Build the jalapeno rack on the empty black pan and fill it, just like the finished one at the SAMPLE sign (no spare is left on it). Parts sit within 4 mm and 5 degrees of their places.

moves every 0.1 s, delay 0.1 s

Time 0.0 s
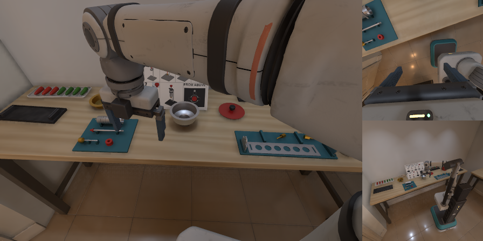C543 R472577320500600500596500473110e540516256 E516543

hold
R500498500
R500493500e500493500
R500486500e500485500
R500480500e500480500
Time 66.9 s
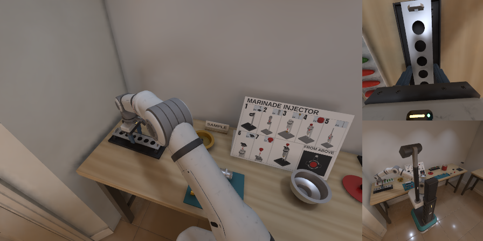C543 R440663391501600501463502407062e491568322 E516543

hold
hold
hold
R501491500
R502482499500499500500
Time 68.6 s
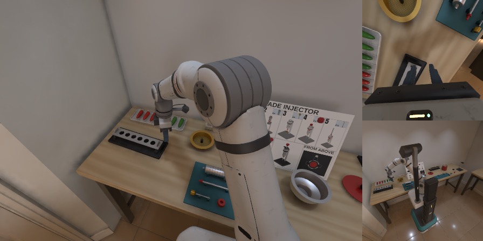C543 R486641370499600492522492403034e520533303 E516543

R550499478498488500500
R550499478497488501500
R551499478497488501500
R551500478498488500500
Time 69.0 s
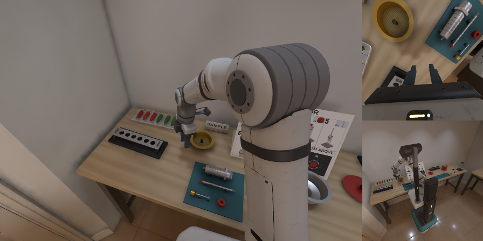C543 R508641360499599488539489409034e531527296 E516543

R550500478498488500500
R550499478498487500500
R551499478498487500500
R551499478498488500500
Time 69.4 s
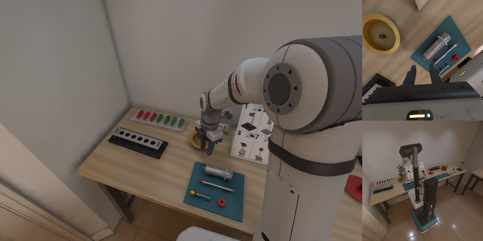C543 R530641351500599486556488418034e539523288 E516543

R550499478497488500500
R550499478497488500500
R551499479498488500500
R552500479498488500500
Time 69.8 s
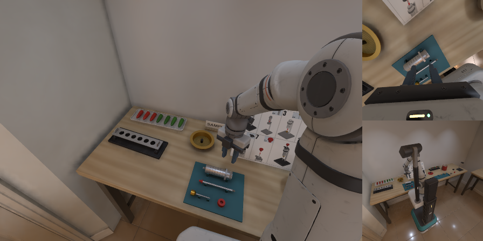C543 R552641341502598482570486430034e546521282 E516543

R551500479498488500500
R551500479498487500500
R551499478497487500500
R552499478497488500500
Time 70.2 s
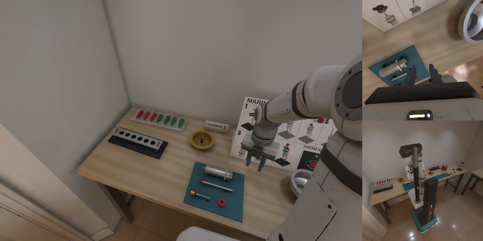C543 R574641332504598480582485445034e552520278 E516543

R552499479498488500500
R552499479498488500500
R551499478498488499500
R552500479498487499500
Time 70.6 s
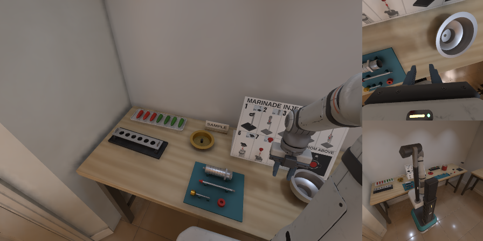C543 R596641322507597478591485461034e558520276 E516543

R552500479497487500500
R552499479497488500500
R553499479498488500500
R553499479498488500500
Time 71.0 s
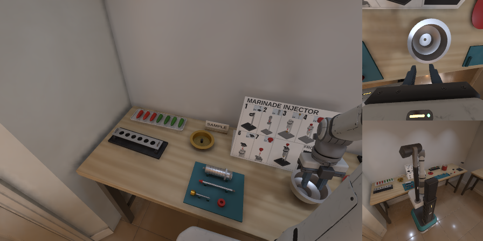C543 R618641313510597477597486479034e566521275 E516543

R553499479497488500500
R552500479497488500500
R552500479498487499500
R553500479498487499500
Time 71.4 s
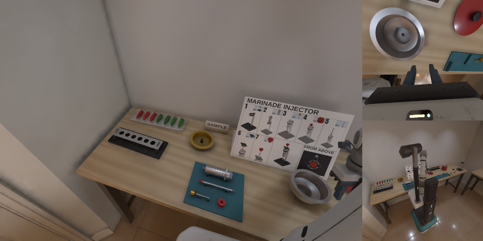C543 R640641303513596476599486498034e575524275 E516543

R553499479498488500500
R553500480498488500500
R553500479498488500500
R552500479497488500500
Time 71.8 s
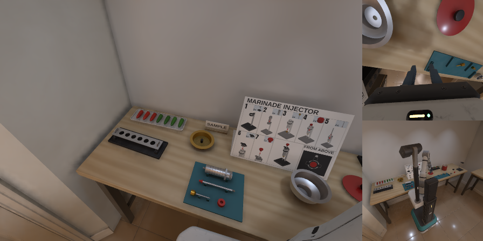C543 R662641294516596476598488516034e587528274 E516543

R552500479497487500500
R553500479498487500500
R553499479498488500500
R552500479498488500500
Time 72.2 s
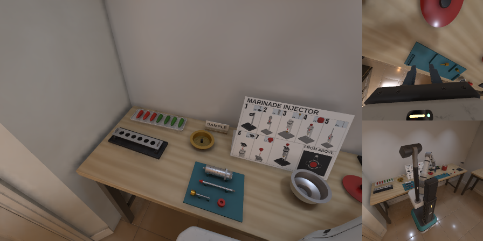C543 R685640285519595476593490535034e599535272 E516543

R551500480498488500500
R551501479498487500500
R551503479498487500500
R550506480497486500500
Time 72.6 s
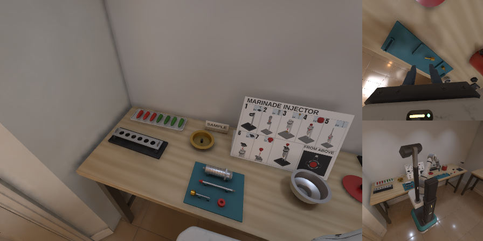C543 R706641276523595478585492552034e612544268 E516543

R548509481497485500500
R546513482497484500500
R544517483497484500500
R543520484497483501500
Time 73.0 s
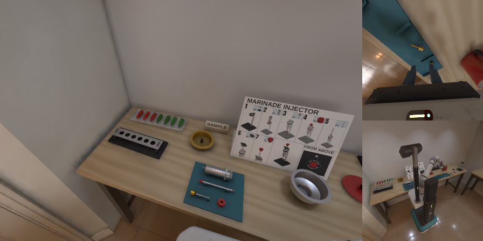C543 R726647268526594479571496570034e625558265 E516543

R542522484497482501500
R540524484498483500500
R530524489498487500500
R518523494499492500500
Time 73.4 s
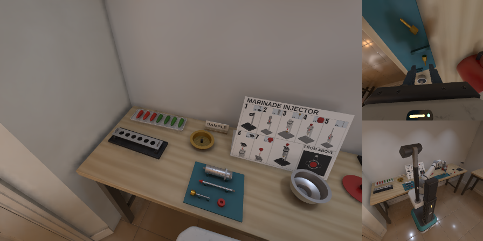C543 R742657261529594482552500585034e636577262 E516543

R508514498499496499500
hold
R500500501
hold
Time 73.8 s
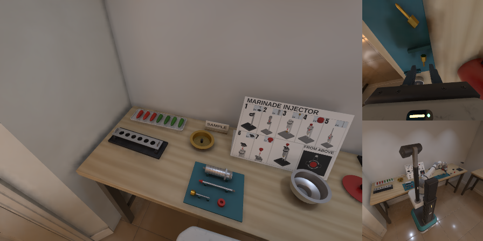C543 R744660260530594483549500587034e638580261 E516543

hold
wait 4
R500501500
R500504501501501501500
R500508502
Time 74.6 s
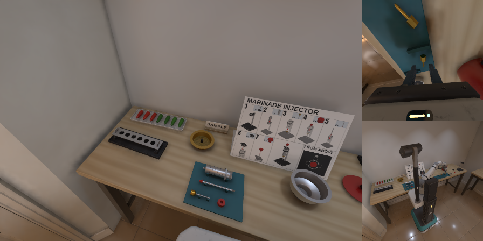C543 R744661261530594483549500587034e638581261 E516543

R500512503500502500500
R499515502
R500517501
R500515500
